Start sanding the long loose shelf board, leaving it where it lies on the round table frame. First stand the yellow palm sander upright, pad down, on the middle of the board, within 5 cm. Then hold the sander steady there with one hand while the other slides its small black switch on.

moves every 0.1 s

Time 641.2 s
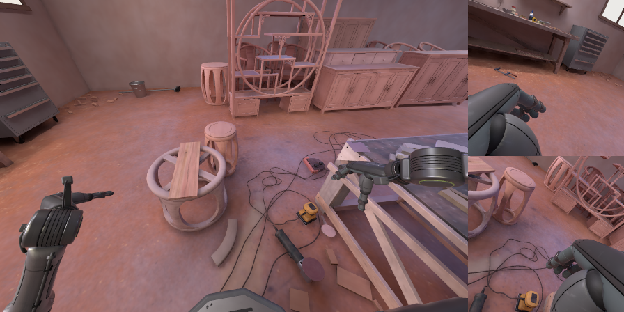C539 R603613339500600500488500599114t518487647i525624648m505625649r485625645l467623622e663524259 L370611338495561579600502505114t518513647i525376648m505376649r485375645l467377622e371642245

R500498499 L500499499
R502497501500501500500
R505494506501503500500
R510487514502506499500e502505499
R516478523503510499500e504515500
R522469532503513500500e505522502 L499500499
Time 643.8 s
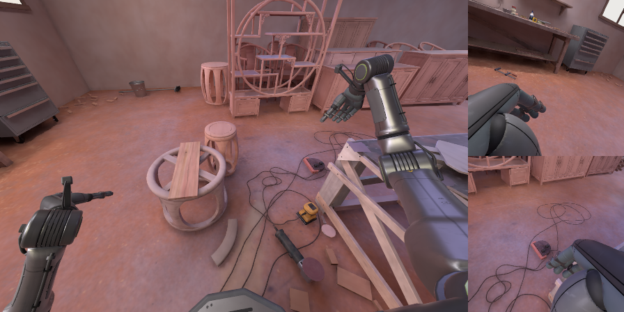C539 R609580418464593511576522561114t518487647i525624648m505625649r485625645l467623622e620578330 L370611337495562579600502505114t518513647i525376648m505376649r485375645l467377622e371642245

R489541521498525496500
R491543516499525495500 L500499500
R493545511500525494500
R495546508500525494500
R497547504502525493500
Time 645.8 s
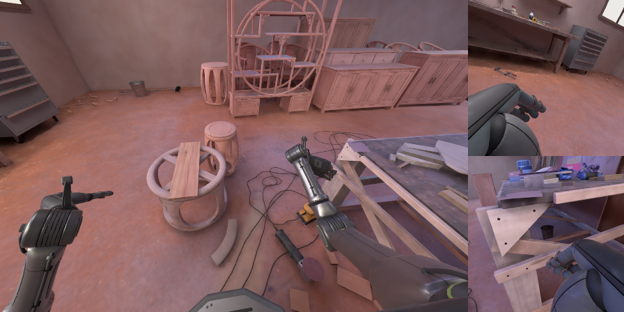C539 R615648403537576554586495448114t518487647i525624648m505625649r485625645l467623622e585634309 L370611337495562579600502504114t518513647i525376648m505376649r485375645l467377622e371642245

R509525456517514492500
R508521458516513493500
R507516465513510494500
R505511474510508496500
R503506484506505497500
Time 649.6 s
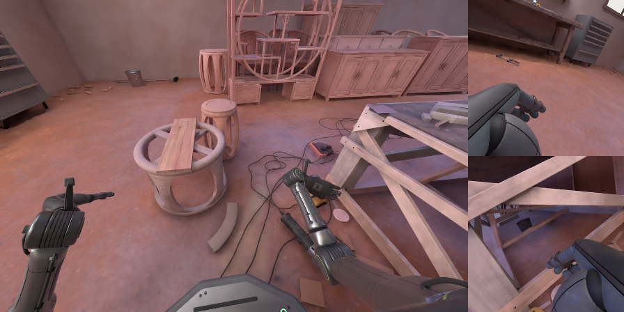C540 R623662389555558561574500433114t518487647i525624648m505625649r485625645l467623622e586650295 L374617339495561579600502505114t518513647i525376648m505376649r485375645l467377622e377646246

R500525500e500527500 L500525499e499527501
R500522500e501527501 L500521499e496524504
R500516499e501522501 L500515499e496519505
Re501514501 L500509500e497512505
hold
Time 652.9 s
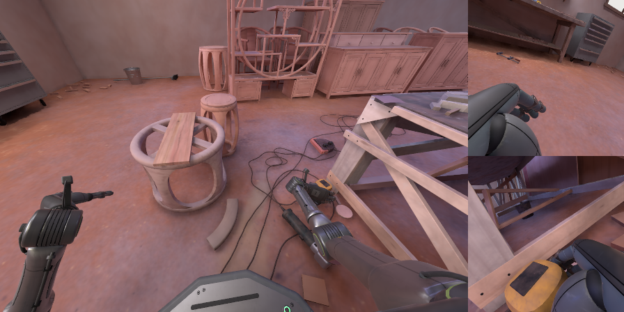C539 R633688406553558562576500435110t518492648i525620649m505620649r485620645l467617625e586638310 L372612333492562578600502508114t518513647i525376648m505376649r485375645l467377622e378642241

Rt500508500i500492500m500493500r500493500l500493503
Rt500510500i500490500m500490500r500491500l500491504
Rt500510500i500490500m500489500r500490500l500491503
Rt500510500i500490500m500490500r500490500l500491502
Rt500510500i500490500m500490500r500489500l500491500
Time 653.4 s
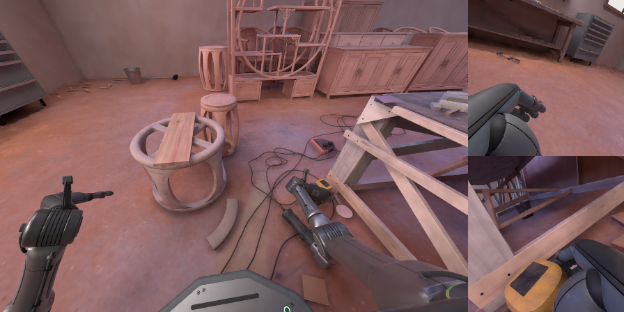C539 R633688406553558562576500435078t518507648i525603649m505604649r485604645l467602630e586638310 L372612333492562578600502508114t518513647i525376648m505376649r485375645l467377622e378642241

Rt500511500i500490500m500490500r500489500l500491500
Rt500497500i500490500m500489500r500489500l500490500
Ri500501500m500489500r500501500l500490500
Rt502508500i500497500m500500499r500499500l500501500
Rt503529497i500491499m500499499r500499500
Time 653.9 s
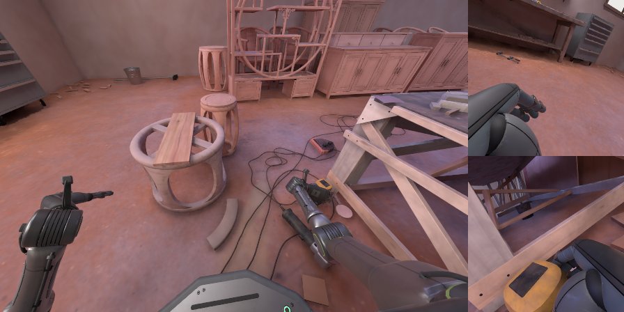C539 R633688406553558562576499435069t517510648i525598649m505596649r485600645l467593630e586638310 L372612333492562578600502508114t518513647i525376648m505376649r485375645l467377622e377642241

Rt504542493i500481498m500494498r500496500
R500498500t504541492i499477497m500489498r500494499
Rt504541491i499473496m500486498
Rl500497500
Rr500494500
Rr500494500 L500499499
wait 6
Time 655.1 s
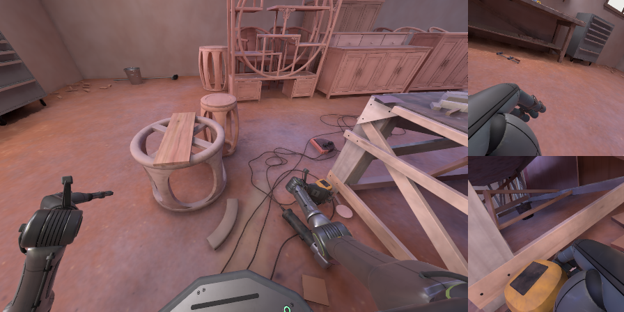C539 R633688406553558562576499435064t516514648i524597649m505596649r486598644l467592630e586638310 L372612333492562578600502508114t518513647i525376648m505376649r485375645l467377622e377642241

R501495500 L500497500
R501489500e501491499 L500490500e501492500
R500479500e501482499 L500481500e501482500
R500469500e501474499 L500472499e500474501
R499461501e501472499 L500467499e498470503
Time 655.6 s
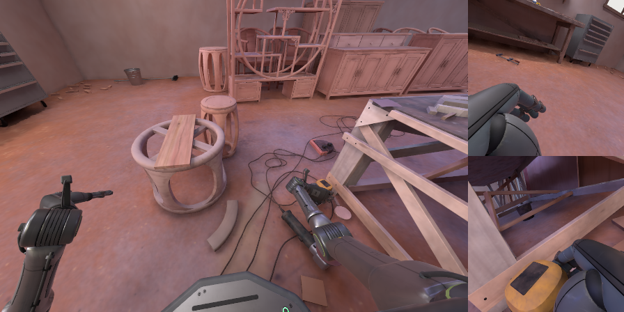C539 R637686402554558561575500434064t516515648i524598649m504596649r486598644l467592630e588637306 L375609333494562579600502507114t518513647i525376648m505376649r485375645l467377622e378641242

R499460499501500500500e502473497 L500467499e498469504
R499465499e501473499 L500470500e501472501
R499474499e499474501 L499479499e505479495
hold
R499492500
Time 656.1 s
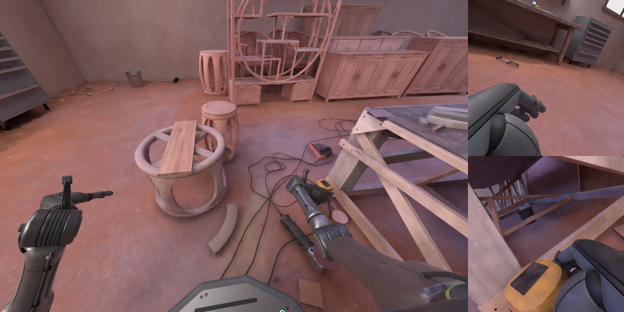C539 R636688402555557561575500433064t516515648i524598649m504596649r486598644l467592630e587638306 L374611336494562579600502506114t518513647i525376648m505376649r485375645l467377622e376642244

hold
hold
R497492500500499500500
R493489501500498500500
R485483502500496500500
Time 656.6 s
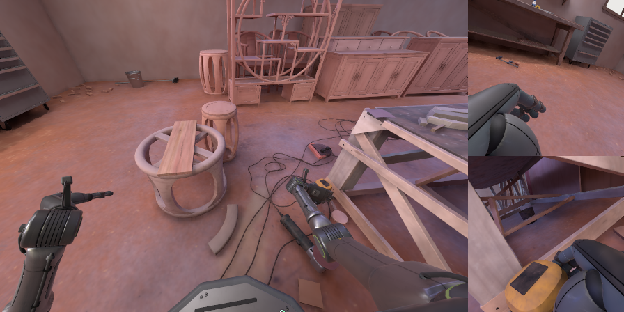C539 R635687402554557562575500434064t516515648i524598649m504596649r486598644l467592630e586639306 L374612336494562579600502506114t518513647i525376648m505376649r485375645l467377622e376642244

R478477504500493500500
R469469505501491500500
R462462507501488500500
R455455506501487500500
R451451506500485500500
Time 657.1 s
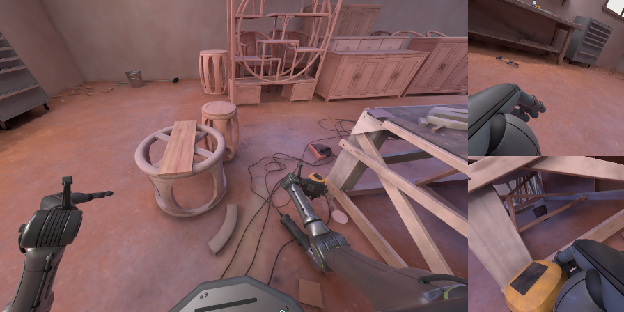C539 R621675405544558569584500446064t516515648i524598649m504596649r486598644l467592630e583643300 L374612336494562579600502506114t518513647i525376648m505376649r485375645l467377622e376642244

R449448506501484500500
R449447505501484500500
R448447506501484500500t506541491i501473496m501486497r499495500
R448447507501484500500
R448447507501484500500
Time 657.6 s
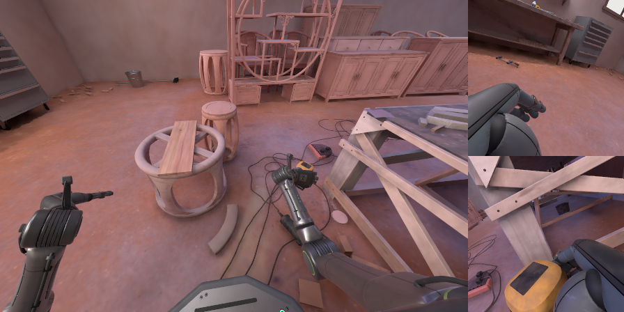C539 R599655408528558576594500465064t516514648i524597649m504596649r485598645l467592630e576647296 L374612336495562579600502506114t518513647i525376648m505376649r485375645l467377622e376642244

R448447507501484500500
R448447507501484500500
R447447507501484500500
R448447507501484500500
R448447507501483500500
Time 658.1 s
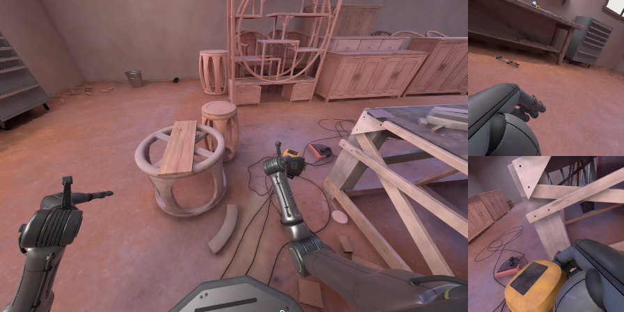C539 R578635412511558581599500487064t516514648i524597649m504596649r485598645l467592630e565646299 L374612336495562579600502506114t518513647i525376648m505376649r485375645l467377622e376642244

R448447507501483500500
R449448507500483500500
R448448508500484501500
R449447508500484501500
R448447507501484501500
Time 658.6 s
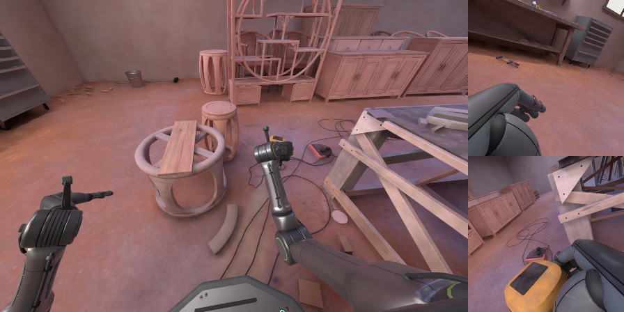C539 R556615415492558581600500509064t516514648i524597649m504596649r485598645l467592630e554640305 L374612336495562579600502506114t518513647i525376648m505376649r485375645l467377622e376642244

R449447507501484500500
R448448507501483500500
R449448508501483500500 L501498500
R448450508500483501500 L502497503500501500500
R447453508500483501500 L503496508500503500500
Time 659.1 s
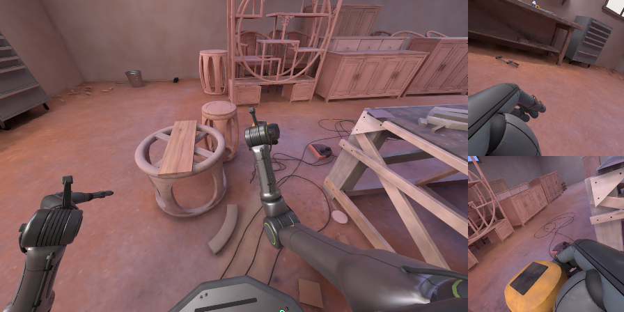C539 R534596419474558578595500532064t516514648i524597649m504596649r485598645l467592630e544631314 L374612337495562579600502505114t518513647i525376648m505376649r485375645l467377622e376642244

R445459508500482500500 L505494516500506500500
R442465509500480500500 L508492524500508499500
R439473510500479500500 L511489535500512499500
R437481510500478500500 L514487544500515499500
R435489511500477501500 L517484553499518499500
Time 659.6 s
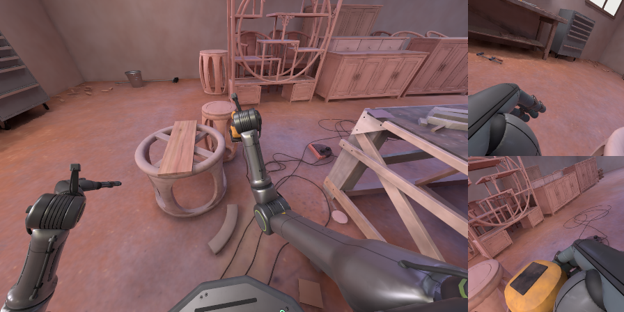C539 R509586423454558567583500556064t516514648i524597649m505596649r485598645l467592630e536621321 L378609349507562578600501491114t518513647i525376648m505375649r485375645l467377622e374638251

R433494511501476501500 L519483559499519498500
R431497511501476501500 L519481563498520498500
R430497511501476501500 L519481565497521498500
R430498512500476501500 L518481566497521498500
R430498512500475501500 L517482567496521498500
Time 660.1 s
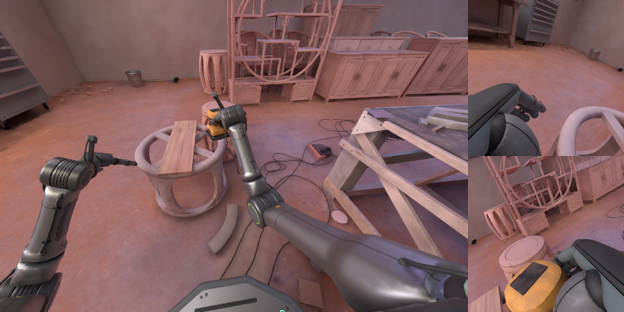C539 R479586428435558549559500580064t516514648i524597649m505596649r485598645l467592630e529615324 L387603375530565570593497463114t518513647i525376648m505375649r485375645l467377622e373629269

R430498512500475501500 L517481568496521498500
R430498512500476501500 L516481568496521498500
R432499511500477501500 L517480568497521497500
R435501510500479501500 L517480567497521497500
R442504509500482501500 L518479567498521497500
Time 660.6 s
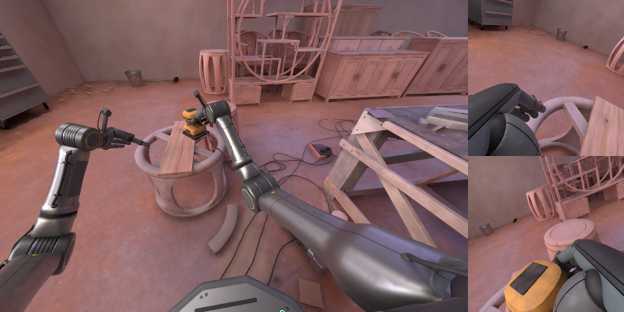C539 R451588432422558524530500595064t516514648i524597649m505596649r485598645l467592630e525603330 L395597402551567553578490438114t518513647i525376648m505375649r485375645l467377622e375616290

R449507508500486501500 L519479566499521497500
R457510507500491501500 L520479562500520497500
R465513505500494501500 L520480556501518497500
R473513503 L519482547501515497500
R481512502 L516485537501512498500
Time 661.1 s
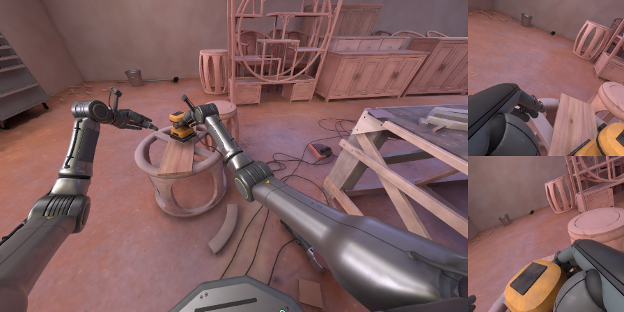C539 R434594434420558514518500598064t516514648i524597649m505596649r485598645l467592630e519592333 L403590424567565536558486420114t518513647i525376648m505375649r485375645l467377622e383599309

R488508501 L513489526501508499500
R492505500 L509492517502505499500
L506495509
L503497504501501500500
hold
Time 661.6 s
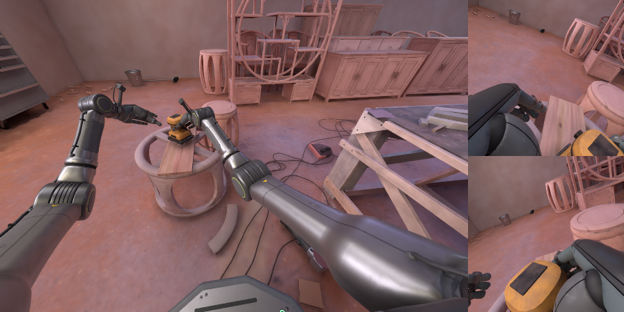C539 R431597435420558515518500598064t516514648i524597649m505596649r485598645l467592630e517590332 L406588430570564533552486416114t518513647i525376648m505375649r485375645l467377622e387592315

hold
hold
hold
hold
R502495498 L501497499
L501496498
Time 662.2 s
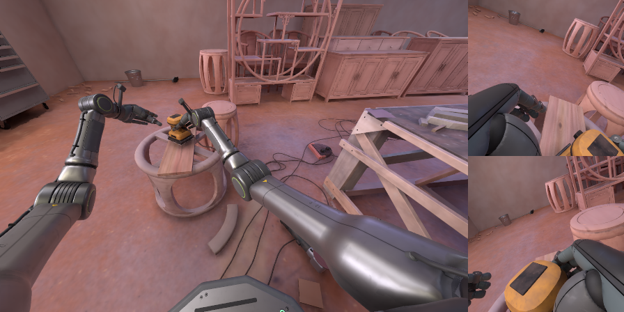C539 R431597435420558515518500598064t516514648i524597649m505596649r485598645l467592630e517590332 L406588430569564533552486416114t518513647i525376648m505375649r485375645l467377622e387592315

L501495498
R501495498
hold
Rt507542490m501486496r499495500l499500500
hold
hold
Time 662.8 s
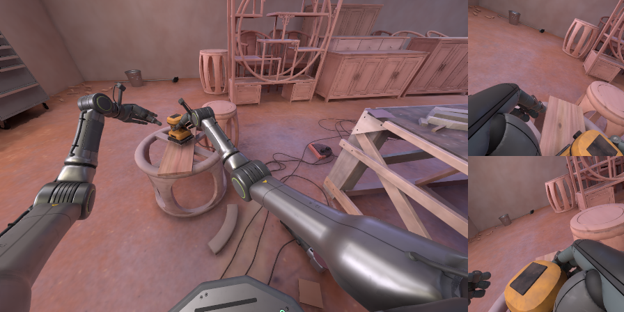C539 R431596435420558515518500598064t516514648i524597649m505595649r485597645l466592630e517590332 L406587430569564533552486416114t518513647i525376648m505375649r485375645l467377622e387592315

R502497499i501474496m500487497l501500500
R502500499
R502502499 L501498499
R501503499
R501503499
R501504498
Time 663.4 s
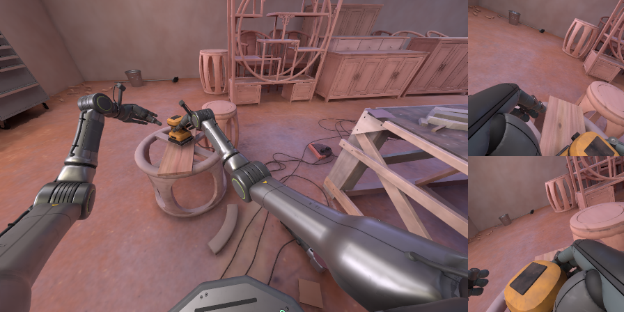C539 R431599435420558515518500598064t516514648i525597649m505595649r485597645l467593630e517591332 L407587430569564533552486416114t518513647i525376648m505375649r485375645l467377622e387592315

R502504498
R502503498
R502502499
R501502499
R501503499
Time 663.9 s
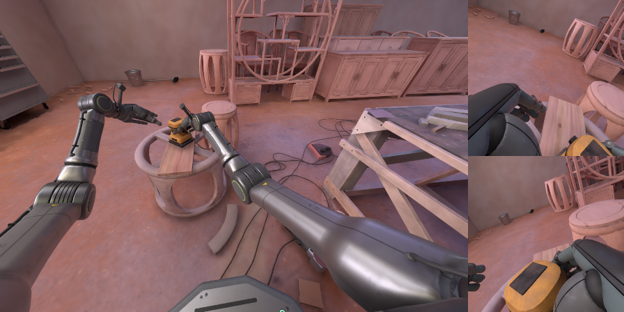C539 R431602435420558515518500598064t516514648i525597649m505595649r485597645l467593630e517592331 L407587430569564533552486416114t518513647i525376648m505375649r485375645l467377622e387592315

R501504499
R502506499
R502507499
R502509499499500500500
R501510499
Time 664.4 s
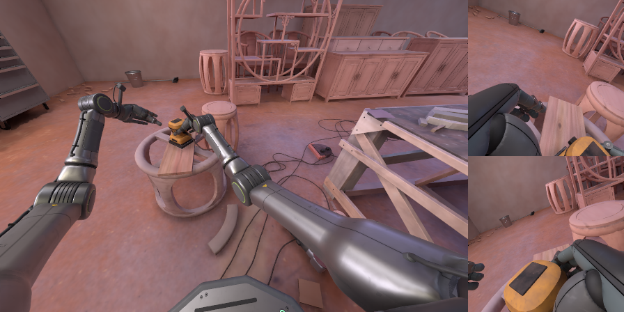C539 R431603435419557516518498598064t517514648i525597649m505595649r486597645l467593630e517594331 L406587430569564533552487416114t518513647i525376648m505375649r485375645l467377622e387592315

R501512499
R501497499499500500500
R501496499498500500500
hold
R501497499
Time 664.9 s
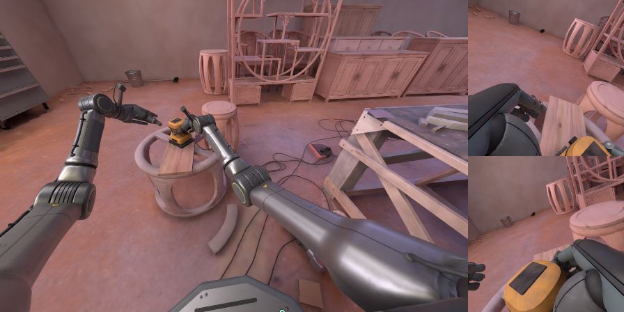C539 R431603435419556516518498598064t517514648i525597649m505595649r486597645l467593630e517594331 L406587430570564533552486416114t518513647i525376648m505375649r485375645l467377622e387592315

hold
hold
Lt502499500i500499500
Lt528482503i501489495m500494499r500498500
Lt561448492i503477489m500480496r499488496l498497498
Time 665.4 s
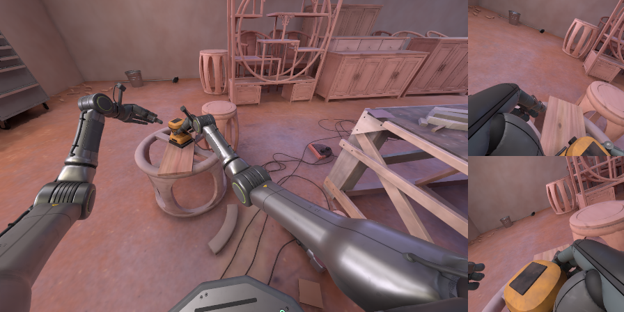C539 R431603435419556516518498598064t517514648i525597649m505595649r486597645l467593630e517594331 L406587430569564533552486416113t537502649i526372647m505371649r485373645l467377622e387592315

Lt566415469i505461475m500461487r497475489l495493496
Lt531399448i505465474m500454477r496470484l490484488
Lt487415449i504479481m501473485r496473482l488479480
Li502493492m501487489
Lt485483490i501495495m500493493r498489490l497496496
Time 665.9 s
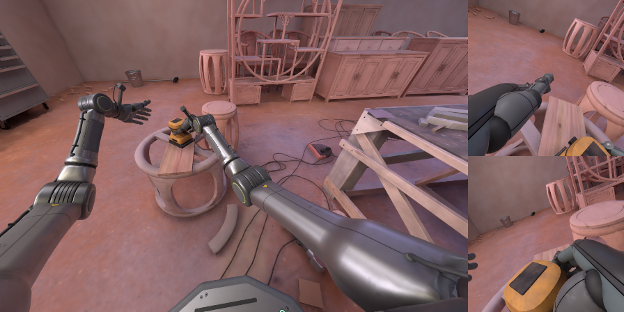C539 R431603435419556516518498598064t517514648i525597649m505595649r486597645l467593630e517594331 L406587430569564533552486416033t572379589i531334621m505322626r480334623l454358606e387592315

Lt496498500i499511506m500501500r499495496l499499499
Lt503503502i497538514m500528516r501513509l501505504
Lt503504503i496561508m500558516r503545517l504525512
Lt505506504i498549497m500560504r504565508l507547508
Lt504505503i499529490m500544492r503551494l506548497
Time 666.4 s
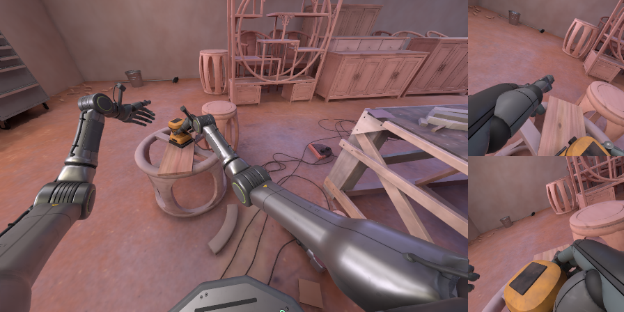C539 R431603435419556516518498598064t517514648i525597649m505595649r486597645l467593630e517594331 L406587430569564533552486416000t575384593i528397629m505385638r483390634l460398618e387592315

Lt503503502m500522493r502526492
Lt501502501m500509496
Lm500503498r500504498l501504497
R501497499498500499500 L502499500r500503498
L506500502l500502498
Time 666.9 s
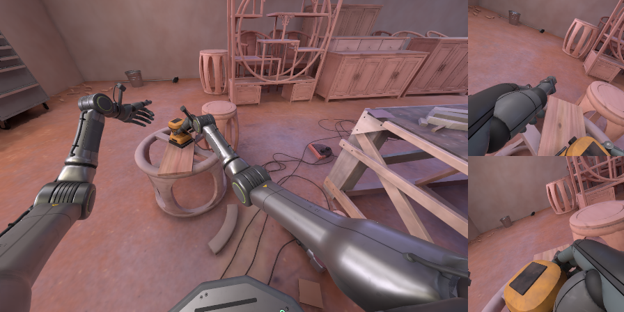C539 R431603435419557516518498598064t517514648i525597649m505595649r486597645l467593630e517594331 L407587430569564533552486416000t576386594i527404625m505400632r484406626l462418609e387592315

L512502507
R501498499498500500500 L521504513
L530507519
Rt508542491 L539510523
L542512525
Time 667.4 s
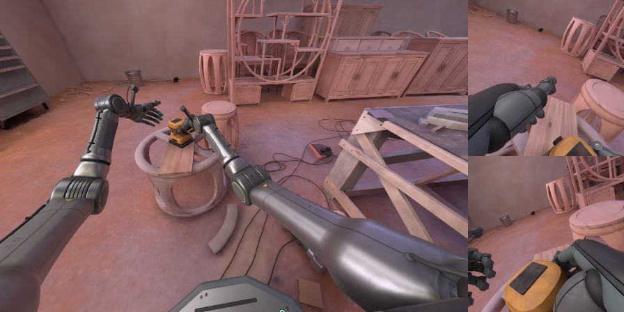C539 R431603435419557516518499598064t517514648i525597649m505595649r486597645l467593630e517594331 L417590437570564532552486416000t576387595i527404625m505400632r484407626l462418608e394592319

L540513522
L535514517
L526515509
L518515504
L511515499
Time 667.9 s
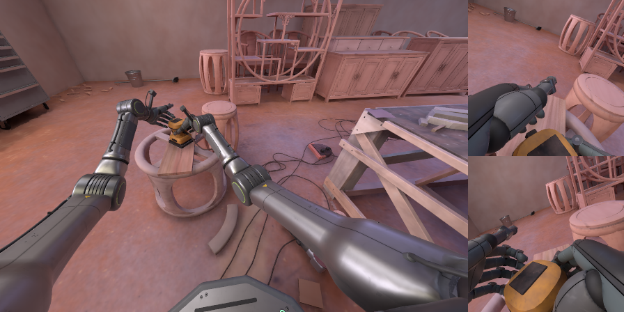C539 R431603435419557516518498598064t517514648i525597649m505595649r486597645l467593630e517594331 L428597442570564533552486416000t576387595i527404625m505400632r484407626l462418608e405593323

L508513497
L506509497
L504506497
L502503498
R501497499
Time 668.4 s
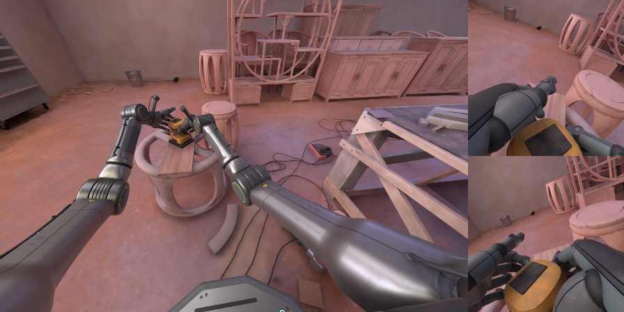C539 R431603435419557516518498598064t517514648i525597649m505595649r486597645l467593630e517594331 L430600441569564533552487416000t576387595i527404625m505400632r484407626l462418608e406596322

hold
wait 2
L501498497
L502497494
L501498492
L499498492
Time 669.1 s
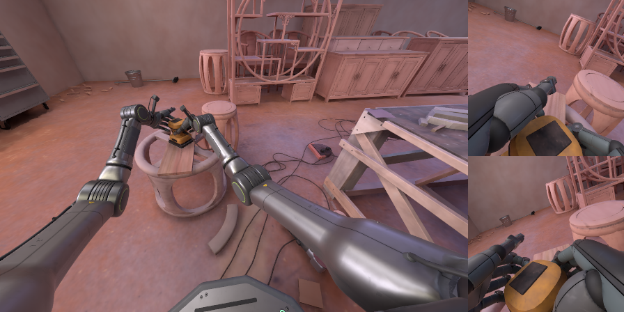C539 R431603435419557516518499598064t517514648i525597649m505595649r486597645l467593630e517594331 L430600440569564533552487416000t576387595i527404625m505400632r484407626l462418608e406598321

L497498493
L496498493
L496498494
L496499494
L496498494i500501500
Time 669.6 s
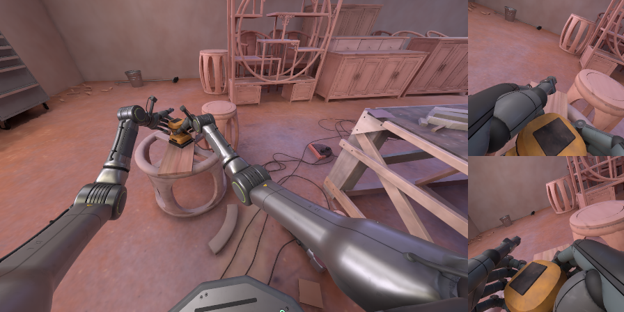C539 R431603435419557516518498598064t517514648i525597649m505595649r486597645l467593630e517594331 L428600438569564533552487416000t576387595i528403625m505400632r484407626l462418608e404599319

L496498493
L495498493
L496499493
L497499494
hold
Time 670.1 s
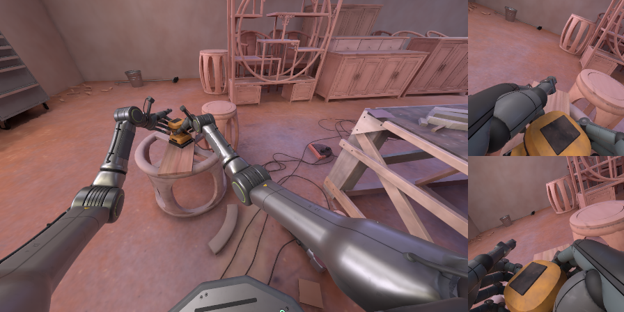C539 R431603435419557516518498598064t517514648i525597649m505595649r486597645l467593630e517594331 L427600435570564533552487416000t576387595i528403625m505400632r484407626l462418608e402601318

L499498499
L499498502i499502499
L498498505i499503499
L499498506
L499498505
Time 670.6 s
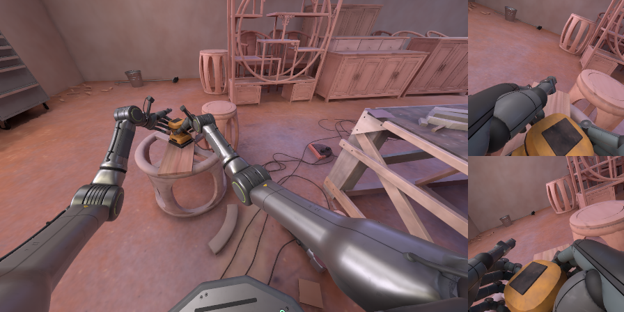C539 R431603435419557516518499598064t517514648i525597649m505595649r486597645l467593630e517594331 L426600437570564532552486416000t576387595i527405625m505400632r484407626l462418608e402599319

L500498503
Li500499500
hold
hold
hold
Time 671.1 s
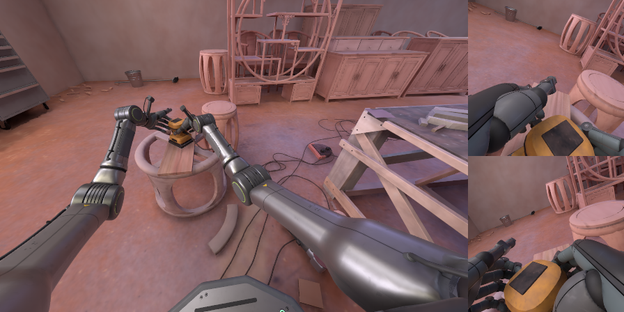C539 R431603435419557516518499598064t518514648i525597649m505595649r486597645l467593630e517594331 L426600438569564533552486416000t576387595i527405624m505400632r484407626l462418608e402599319

hold
Rt506542491
hold
hold
hold
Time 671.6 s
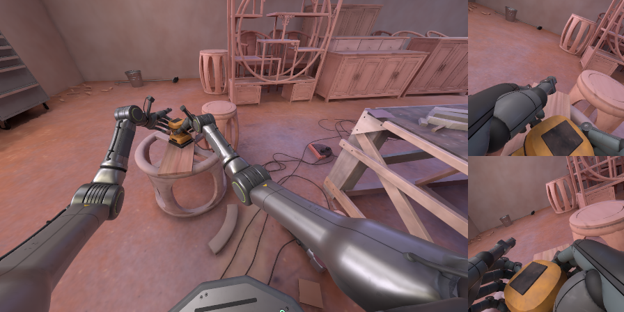C539 R431603435419557516518499598064t517514648i525597649m505595649r486597645l467593630e517594331 L426600438569564533552486416000t576387595i527405624m505400632r484407626l462418608e402599319

hold
hold
hold
hold
hold
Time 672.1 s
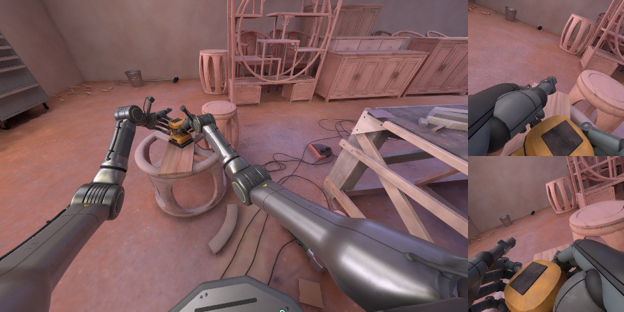C539 R431603435419557516518499598064t517514648i525597649m505595649r486597645l467593630e517594331 L426600438569564533552486416000t576387595i527405624m505400632r484407626l462418608e402599319

hold
hold
hold
hold
hold
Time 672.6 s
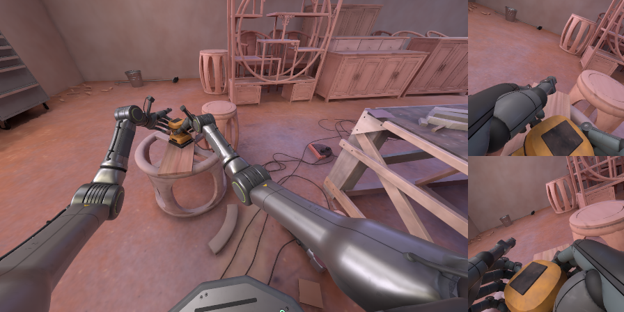C539 R431603435419557516518499598064t517514648i525597649m505595649r486597645l467593630e517594331 L426600438569564533552486416000t576387595i527405624m505400632r484407626l462418608e402599319

hold
hold
hold
hold
hold
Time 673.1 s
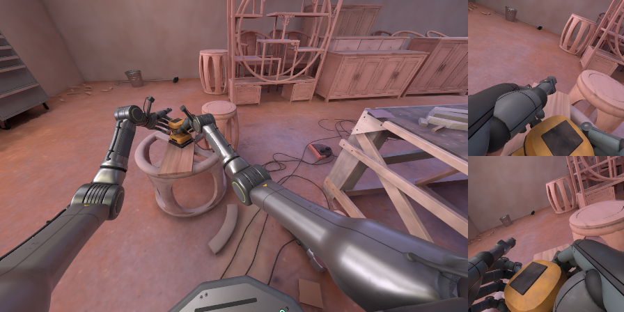C539 R431603435419557516518499598064t517514648i525597649m505595649r486597645l467593630e517594331 L426600438569564533552486416000t576387595i527405624m505400632r484407626l462418608e402599319

hold
hold
hold
hold
hold
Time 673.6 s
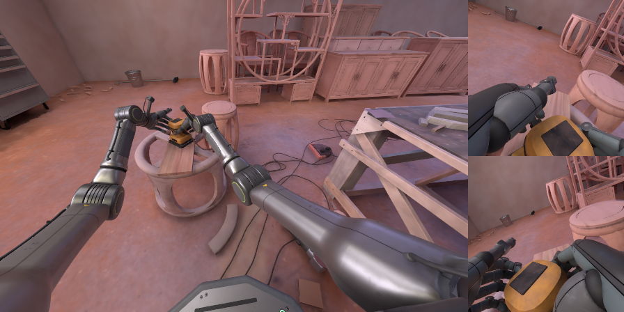C539 R431603435419557516518499598064t517514648i525597649m505595649r486597645l467593630e517594331 L426600438569564533552486416000t576387595i527405624m505400632r484407626l462418608e402599319

hold
hold
hold
hold
hold
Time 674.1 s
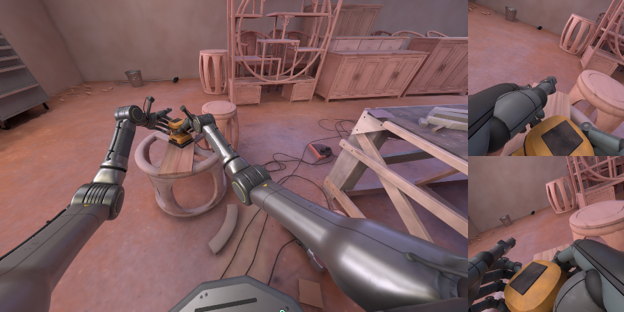C539 R431603435419557516518499598064t517514648i525597649m505595649r486597645l467593630e517594331 L426600438569564533552486416000t576387595i527405624m505400632r484407626l462418608e402599319

hold
hold
hold
hold
hold
